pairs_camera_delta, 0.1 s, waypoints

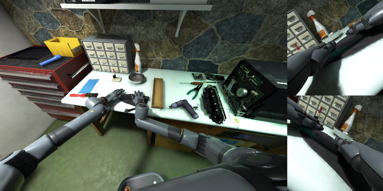R -57 67 758, -17 39 90, 2 -91 40, 28, tips 58 103 74, 33 143 97, 6 153 101, -22 142 99. L -201 50 774, 28 45 85, -32 88 -36, 28, tips 59 -103 74, 33 -142 96, 6 -153 101, -22 -142 99. Base. Head -11 46. Camera 1356, 0 -70 -71

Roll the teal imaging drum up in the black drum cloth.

R: position x=+7 y=-22 z=+27 rotation rx=-0.1 ry=+0.1 rz=+0.0 thumb thumb_x=+0 thumb_y=+0 thumb_z=+0 index index_x=+0 index_y=+0 index_z=-1 ring ring_x=+0 ring_y=+2 ring_z=-2 | L: position x=+5 y=-22 z=+29 rotation rx=-0.5 ry=-0.3 rz=+0.2 grip=-1 thumb thumb_x=-1 thumb_y=+0 thumb_z=+0 index index_x=+0 index_y=-1 index_z=+0 middle middle_x=+0 middle_y=+0 middle_z=+0 ring ring_x=+0 ring_y=-1 ring_z=-1 | base forward=+0 left=+0 turn_left=+0.0 | head pan=+0.4 tilt=+0.0
